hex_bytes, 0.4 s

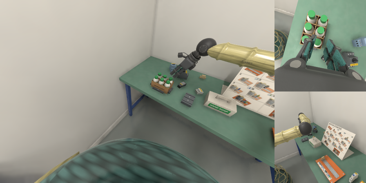R 281 400 564, -35 89 28, 62 0 78, 35. Base. Camera 557, 0 73 68, 100 0 0

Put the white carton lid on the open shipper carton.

3CD87D5F48167E07B8B00800800800
